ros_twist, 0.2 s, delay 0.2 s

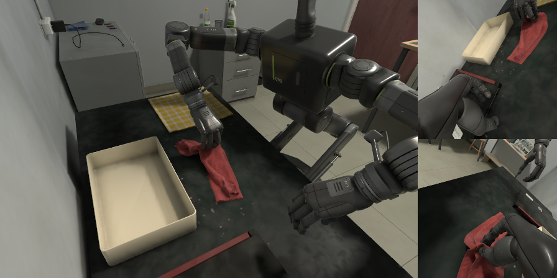R 486 8 65, -5 0 -100, -3 100 1, 1, tips 16 35 125, 21 51 126, 9 52 126, -13 48 123, -28 49 109. L 521 403 134, 0 0 -100, -71 71 0, 40, tips 15 -19 125, 21 -74 125, 4 -74 125, -13 -75 122, -28 -77 109. Base. Camera 886 511 592, -47 -62 -62, -80 60 1

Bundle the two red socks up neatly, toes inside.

right_twist: {linear: {x: -0.022, y: -0.064, z: 0.214}, angular: {x: 0.01, y: 0.26, z: -0.22}}
right_gripper: {position: 0.000}
right_thumb: {thumb_x: -0.003, thumb_y: 0.008, thumb_z: 0.002}
right_index: {index_x: 0.000, index_y: 0.000, index_z: 0.000}
right_middle: {middle_x: 0.002, middle_y: -0.006, middle_z: 0.000}
right_ring: {ring_x: 0.000, ring_y: 0.000, ring_z: 0.000}
right_little: {little_x: 0.000, little_y: 0.000, little_z: 0.000}
left_twist: {linear: {x: 0.003, y: 0.000, z: -0.002}, angular: {x: 0.00, y: 0.00, z: 0.00}}
left_gripper: {position: 0.040}
left_thumb: {thumb_x: 0.000, thumb_y: 0.000, thumb_z: 0.000}
left_index: {index_x: 0.000, index_y: 0.000, index_z: 0.000}
left_middle: {middle_x: 0.000, middle_y: 0.000, middle_z: 0.000}
left_ring: {ring_x: 0.000, ring_y: 0.000, ring_z: 0.000}
left_little: {little_x: 0.000, little_y: 0.000, little_z: 0.000}
cmd_vel: {linear: {x: 0.000, y: 0.000}, angular: {z: 0.00}}
